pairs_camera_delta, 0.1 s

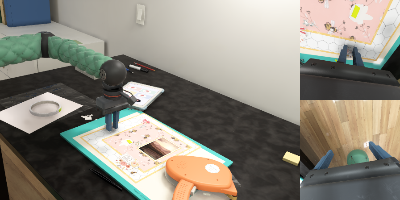R -341 308 294, -8 90 44, -70 26 -66, 110. L -138 95 1091, -7 90 43, -73 25 -64, 18. Camera 603, 8 -90 -44

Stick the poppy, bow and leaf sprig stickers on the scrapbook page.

R: position x=+0 y=+0 z=+0 rotation rx=+0.0 ry=+0.0 rz=-0.1 | L: position x=-1 y=+5 z=+3 rotation rx=+0.0 ry=+0.1 rz=-0.1 grip=-1
